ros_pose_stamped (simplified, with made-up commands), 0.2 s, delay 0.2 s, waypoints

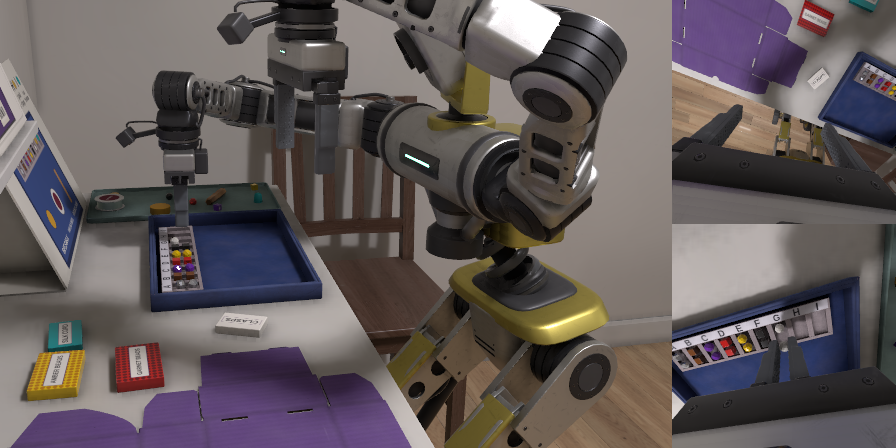R 429 -215 56, 0 0 -100, -22 -98 0, 13. L 379 205 263, 0 0 -100, 0 -100 0, 110. Base. Camera 674 960 456, -39 -86 -33, -92 40 2
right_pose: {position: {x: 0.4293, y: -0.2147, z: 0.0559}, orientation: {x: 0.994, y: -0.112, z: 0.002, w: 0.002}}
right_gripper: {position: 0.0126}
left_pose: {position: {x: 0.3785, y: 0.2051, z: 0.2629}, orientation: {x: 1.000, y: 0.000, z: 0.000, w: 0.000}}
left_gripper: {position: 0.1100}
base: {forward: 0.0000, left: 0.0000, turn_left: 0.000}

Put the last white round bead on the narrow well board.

right_pose: {position: {x: 0.4288, y: -0.2118, z: 0.0394}, orientation: {x: 0.996, y: -0.090, z: 0.002, w: 0.002}}
right_gripper: {position: 0.0000}
left_pose: {position: {x: 0.3783, y: 0.2047, z: 0.2624}, orientation: {x: 1.000, y: 0.000, z: 0.000, w: 0.000}}
base: {forward: 0.0001, left: 0.0000, turn_left: 0.000}
